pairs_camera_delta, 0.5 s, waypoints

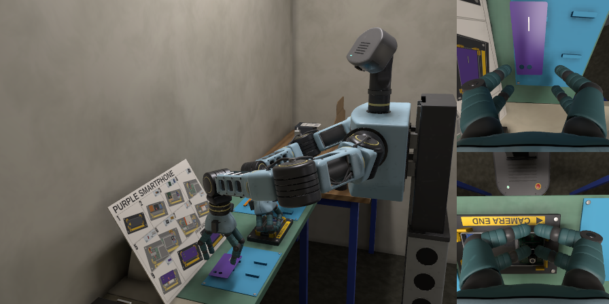R 151 270 1465, 30 94 16, -40 28 -87, 3, tips 19 -10 109, 19 9 108, -19 10 109, -19 -10 109. L -18 292 1245, 4 96 29, 93 7 -35, 63, tips 19 40 131, 19 -40 131, -19 -40 131, -19 40 131. Base. Camera 1512, -4 -96 -29

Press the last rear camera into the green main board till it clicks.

R: position x=+0 y=-4 z=-1 grip=+7 thumb thumb_x=+0 thumb_y=-2 thumb_z=+0 index index_x=+0 index_y=+2 index_z=+1 middle middle_x=+0 middle_y=+1 middle_z=+0 ring ring_x=+0 ring_y=-2 ring_z=+0 | L: position x=+0 y=+0 z=+0 grip=+1 thumb thumb_x=+0 thumb_y=-1 thumb_z=+0 index index_x=+0 index_y=+0 index_z=+0 middle middle_x=+0 middle_y=+0 middle_z=+0 ring ring_x=+0 ring_y=+0 ring_z=+0 | base forward=+0 left=+0 turn_left=+0.0
